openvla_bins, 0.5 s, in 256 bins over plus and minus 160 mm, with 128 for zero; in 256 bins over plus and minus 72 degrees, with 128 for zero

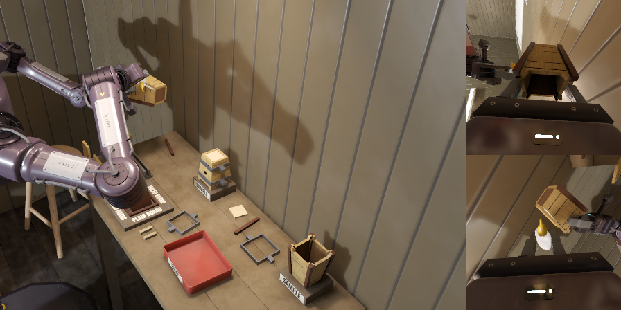R -281 -238 1421, 25 -25 93, -83 45 34, 27. L -299 -228 1537, 80 -3 -60, 56 -32 76, 80. Base. Camera 1037, 4 -80 -59

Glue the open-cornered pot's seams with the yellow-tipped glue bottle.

142 183 107 85 146 82 52 128 128 129 122 126 131 157 128 128 128
